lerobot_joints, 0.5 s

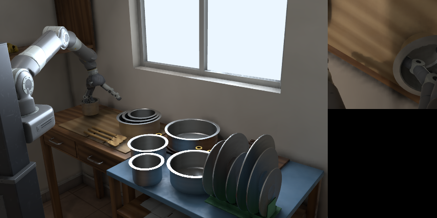R joints -3 66 2 53 -37 74 -97, 788 -5 105, -1 -22 -98, 4 98 -22, 136, tips 0 -113 163, 30 106 170, 0 46 178, -30 104 170. Torso joints 788. Base. Camera -953 -818 721, 91 23 -34, 23 -97 -4
{"j1.pos": -3.3, "j2.pos": 66.4, "j3.pos": 2.1, "j4.pos": 52.9, "j5.pos": -36.9, "j6.pos": 74.4, "j7.pos": -96.9, "grip.pos": 89, "thumb_x.pos": 0.0, "thumb_y.pos": -113.2, "thumb_z.pos": 162.9, "index_x.pos": 30.3, "index_y.pos": 105.9, "index_z.pos": 169.9, "middle_x.pos": 0.0, "middle_y.pos": 46.4, "middle_z.pos": 177.6, "ring_x.pos": -30.3, "ring_y.pos": 103.7, "ring_z.pos": 169.9, "t1.pos": 788.3, "forward.pos": 0.0, "left.pos": 0.0, "turn_left.pos": 0.0}

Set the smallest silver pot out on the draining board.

{"j1.pos": -3.2, "j2.pos": 68.0, "j3.pos": 2.2, "j4.pos": 52.4, "j5.pos": -36.6, "j6.pos": 73.0, "j7.pos": -96.1, "grip.pos": 80, "thumb_x.pos": 0.0, "thumb_y.pos": -112.1, "thumb_z.pos": 163.8, "index_x.pos": 30.3, "index_y.pos": 118.2, "index_z.pos": 161.7, "middle_x.pos": 0.0, "middle_y.pos": 25.5, "middle_z.pos": 174.3, "ring_x.pos": -30.3, "ring_y.pos": 115.1, "ring_z.pos": 162.6, "t1.pos": 788.4, "forward.pos": 0.1, "left.pos": 0.0, "turn_left.pos": 0.0}
